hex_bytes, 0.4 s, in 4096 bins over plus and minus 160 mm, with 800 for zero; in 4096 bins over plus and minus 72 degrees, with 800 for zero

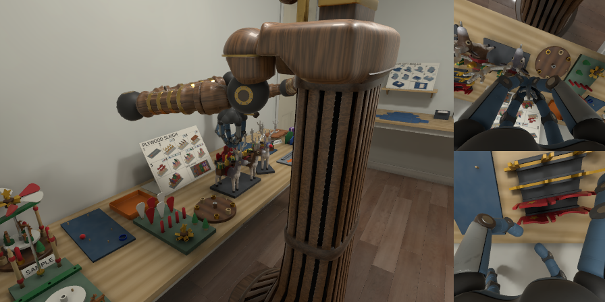R -4 588 1817, 0 100 0, -99 0 -13, 40, tips 0 -30 163, 146 0 158, 0 29 163, -144 0 159. L 22 413 1184, 2 100 4, 44 3 -90, 7, tips 0 11 179, 13 -2 179, 0 -16 179, -13 -3 179. Base. Camera 711, -1 35 93, 100 2 0

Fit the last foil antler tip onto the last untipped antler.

800800800800800800CC3800800800800800800800800800800800800800800800800800800F9E80084F82086C80B83E8207A282C79C7FC83D800800800
